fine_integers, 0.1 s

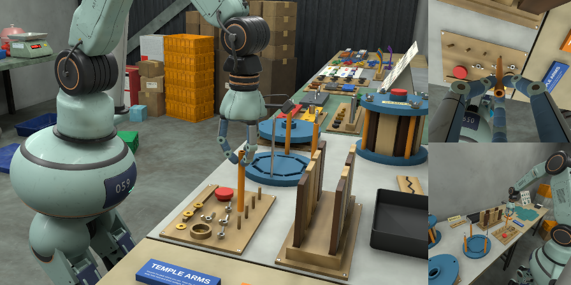R 425 -90 178, -1 0 -100, -27 -96 0, 10, tips 0 -13 146, 11 6 147, -11 6 147. Base. Camera 698 -905 516, -36 87 -33, 92 38 0
42510,-9015,17848,-31118,4307,91,984,0,-1336,14636,1137,634,14658,-1066,629,14682,0,0,0

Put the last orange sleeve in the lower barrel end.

42488,-5885,21229,-31116,4302,135,0,0,-676,14325,414,216,14261,-164,86,14193,-4,0,-2
